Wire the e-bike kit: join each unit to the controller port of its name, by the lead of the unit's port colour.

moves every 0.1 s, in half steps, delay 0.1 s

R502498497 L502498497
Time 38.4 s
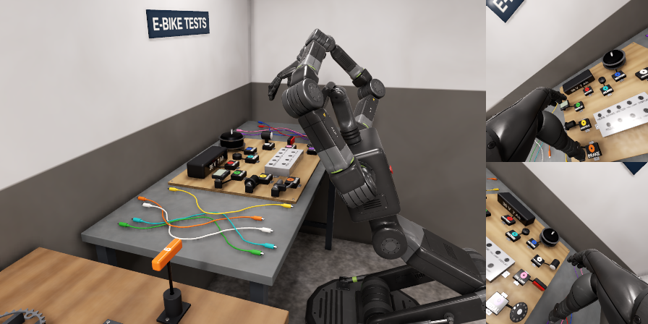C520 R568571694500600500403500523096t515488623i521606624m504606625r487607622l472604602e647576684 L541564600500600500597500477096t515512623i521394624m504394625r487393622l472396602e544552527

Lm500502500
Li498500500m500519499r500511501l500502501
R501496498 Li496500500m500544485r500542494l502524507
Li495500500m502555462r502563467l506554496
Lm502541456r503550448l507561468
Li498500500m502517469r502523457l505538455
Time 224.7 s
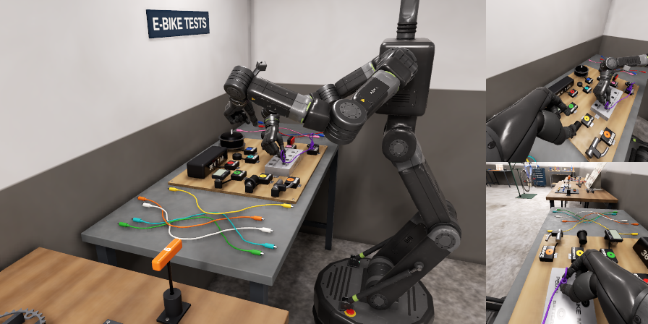C520 R538628612547584472441506419000t512537624i516557626m507545562r490544555l478542550e597580680 L505574550545582535563500422010t515471625i515436626m506456574r490460566l479461560e567561496

R503514502
R503514502
hold
hold
hold
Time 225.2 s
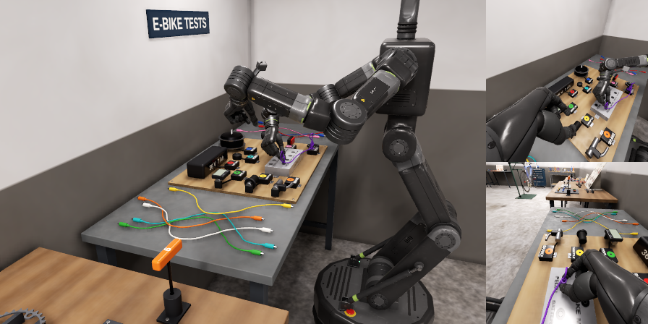C520 R537628612547584471441505419000t513537624i516557626m507545562r490544555l478542550e597581680 L505574550545582535563500422010t515471625i515436626m506456574r490460566l479461560e567561496

R509502497
R513498491
R512500493
R508504495
hold
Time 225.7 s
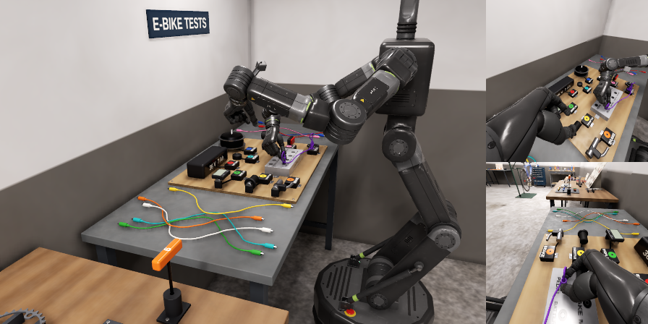C520 R538628611547584472441506419000t512537624i516557626m507545562r490544555l478542550e597581680 L505574550545582535563500422010t515471625i515436626m506456574r490460566l479461560e567561496

hold
hold
R506500499t506533485i506467483e496496502
R505496496t505524490i504475488m500500502r500498502l500499501
R505494496t504507497i501492496m500499507r500499503l501499503
R505494496501500503500t503495500i499504499m499500507r500498509l501498505
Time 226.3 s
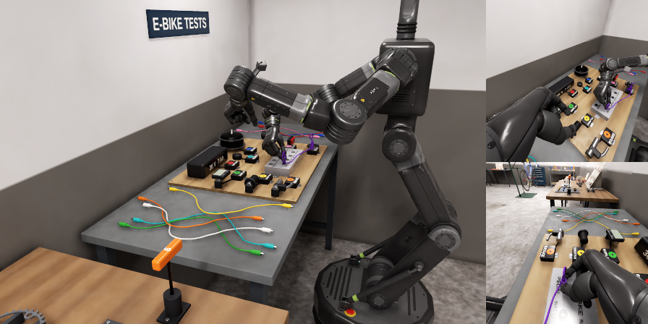C520 R539628611547584472441506419000t512537624i517557626m507545564r490542557l478541551e597580681 L505574550545582535563499422010t515471625i515436626m506456574r490460566l479461560e567561496

R508486495506500513500t503494500i498506499m499499509r500499505l501498507
R509476497512498529500t503494500i499506499
R513470499517498540500i499505500r500500502l500499504
R513472499517498540500t500499500i499504500m500500501l500500502
R508482498512500526500t500501500i499503501r500500502
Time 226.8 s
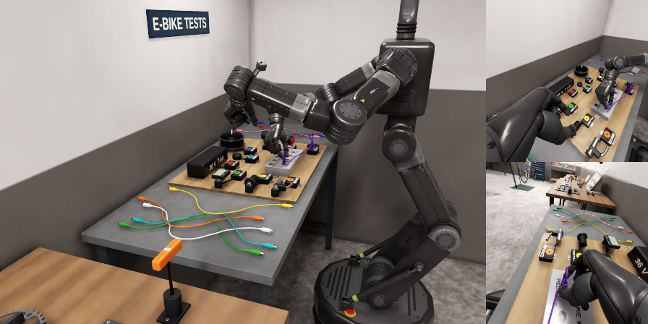C520 R539624610530593481441502419010t515529624i515563625m506544574r490541564l479539559e599579688 L505574550545582535563500422010t515471625i515436626m506456574r490460566l479461560e567561496

Ri500501500r500500502
hold
Ri500499500r500499501
R504496500
hold
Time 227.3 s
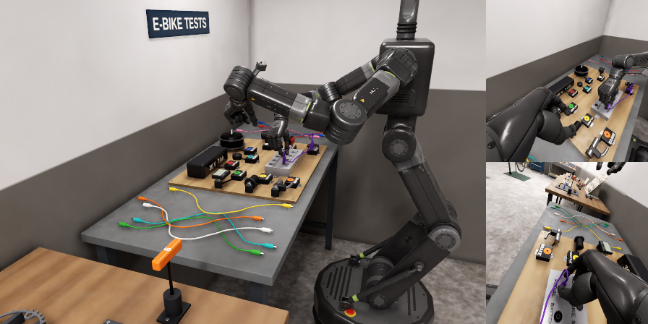C520 R539623610523596484441500419009t515530624i515564625m506544574r490540566l478539560e600579690 L505574550545582535563499422010t515471625i515436626m506456574r490460566l479461560e567561496

Ri500499500
hold
hold
R501500503
R498502506i499499500
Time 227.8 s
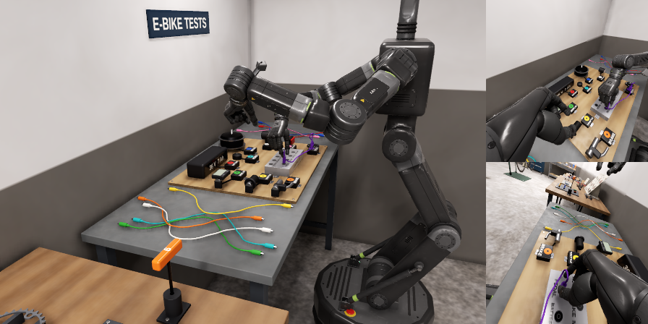C520 R540623610523596484441500419008t515530624i515564625m506544574r490540566l478539560e600579690 L505574550545582535563500422010t515471625i515436626m506456574r490460566l479461560e567561496

hold
Ri500499500
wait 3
Rt500504500i501495500
R503500502
Rt499504500i500495500
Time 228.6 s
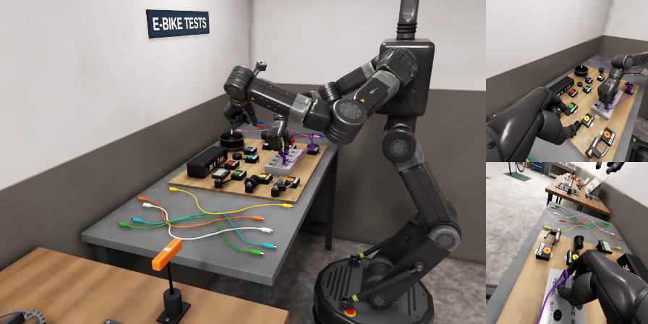C520 R539624610523596484441500419004t516533624i516560626m506544574r490540566l478539560e600579690 L505574550545582535563500422010t515471625i515436626m506456574r490460566l479461560e567561496

Rt499504500i500496500
Rt500501500
Rt501506499i501493498m500500499r500500499l500500499
Rt500501500i500498500m501500500r500501500l501500500
Rt500506498i501494498m500500499r500500499l501500499
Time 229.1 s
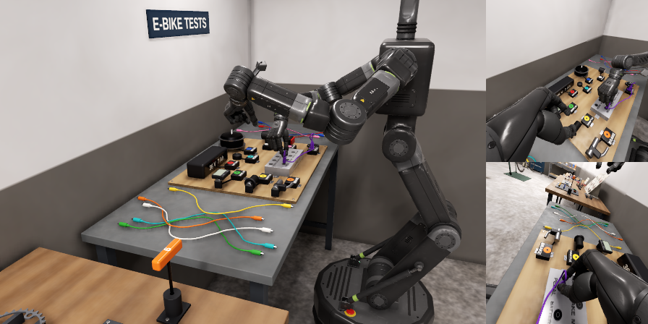C520 R539624611523596484441500419000t515537624i516555625m506544574r490540566l478539559e600579690 L505574550545582535563500422010t515471625i515436626m506456574r490460566l479461560e567561496

Rt501511496i502489496m500500497r500500497l501500497
Ri502488496
Rt501509498i502490497m500500497r500500497
Rm500500497r500500497l501500498
Rt500508498i501492497m500500497l501501498
